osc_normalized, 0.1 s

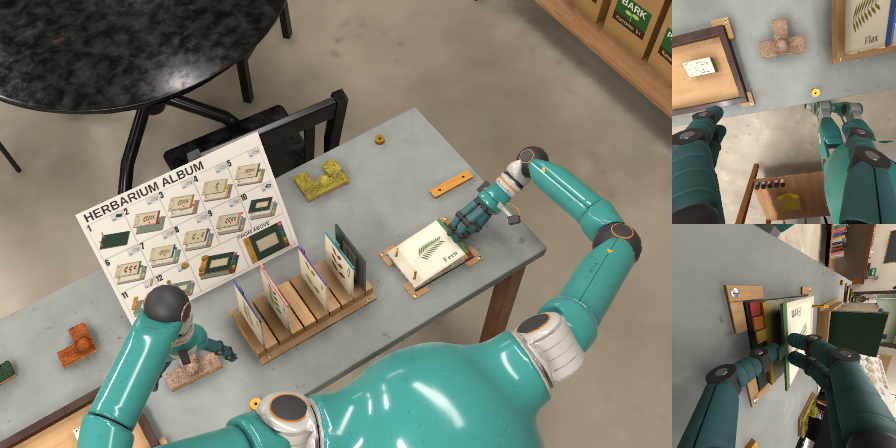R 490 -279 40, -22 81 -54, -13 53 84, 7, tips 0 -12 145, 12 12 146, -12 12 147. L 271 365 243, -1 1 -100, 0 -100 -1, 126, tips 0 75 145, 12 -74 147, -12 -74 147. Base. Camera -402 269 1620, 53 -15 -83, -32 -95 -3

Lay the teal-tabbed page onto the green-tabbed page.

[0.014, -0.052, 0.035, -0.046, -0.011, 0.000, 0.90, 0.000, 0.000, 0.000, 0.000, 0.000, 0.000, 0.000, 0.000, 0.000, 0.000, 0.000, 0.000, 0.000, 0.000, 0.000, -1.00, 0.000, 0.000, 0.000, 0.000, 0.000, 0.000, 0.000, 0.000, 0.000, 0.000, 0.000, 0.000]
